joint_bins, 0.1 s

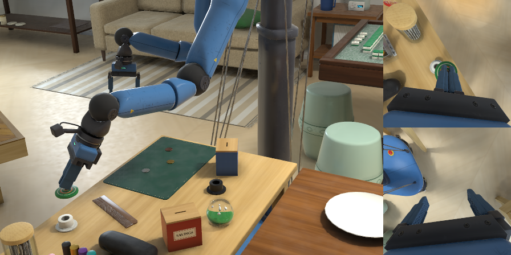R joints 2 -2 113 5 -105 99, 440 -209 58, 11 8 -99, 98 -16 10, 94. L joints 34 33 67 15 -70 153, 655 535 111, 54 7 -84, 13 -99 0, 6. Torso joints 660. Base. Camera 547 1695 768, -18 -89 -42, -98 21 -5

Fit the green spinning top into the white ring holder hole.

128 128 128 128 128 128 255 130 135 111 130 136 125 1 128 128 128 128
